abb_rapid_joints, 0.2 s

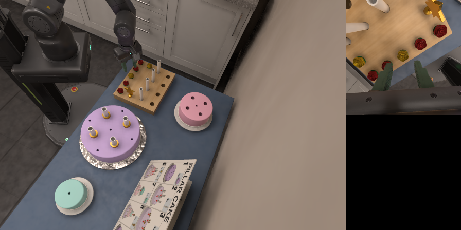R joints 6 34 119 0 27 53, 370 -100 112, 0 0 -100, -86 -50 0, 40. Torso joints 456. Base. Camera 427 -753 869, 14 46 -88, 99 -9 11
MoveAbsJ [6.3,34.3,119.0,0.0,26.6,53.4], vmax, fine, tool0;
g_MoveTo 40.3;
Set_torso [456.2];
Set_base [0.0,0.0,0.0];

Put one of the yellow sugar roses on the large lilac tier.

MoveAbsJ [6.3,33.2,119.0,0.0,27.7,53.4], vmax, fine, tool0;
Set_torso [431.5];
Set_base [0.1,0.2,0.0];
